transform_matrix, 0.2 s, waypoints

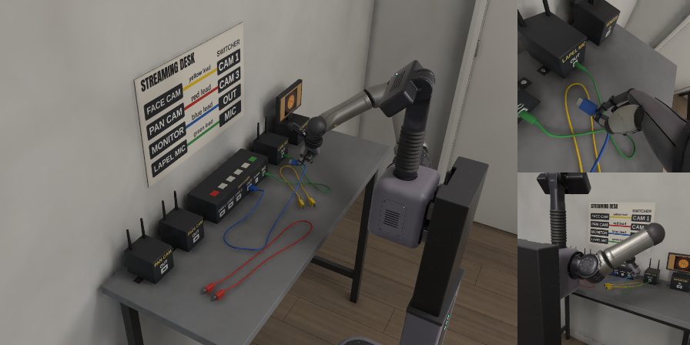R 480 -199 77, 32 37 -87, -2 -92 -40, 0, tips 19 42 101, 17 57 106, 4 34 54, -8 32 49. Base. Camera -256 1307 1164, 43 -71 -56, -85 -52 0
matrix: 0.947 -0.016 0.320 0.480 -0.142 -0.917 0.373 -0.199 0.287 -0.398 -0.871 0.077; gripper: 0.000; thumb: 0.019 0.042 0.101; index: 0.017 0.057 0.106; middle: 0.004 0.034 0.054; ring: -0.008 0.032 0.049
base: 0.000 0.000 0.000

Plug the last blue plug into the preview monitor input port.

matrix: 0.947 -0.016 0.319 0.480 -0.142 -0.917 0.373 -0.200 0.287 -0.399 -0.871 0.077; thumb: 0.020 0.048 0.098; index: 0.017 0.051 0.104; middle: 0.004 0.033 0.054
base: -0.001 -0.061 0.000
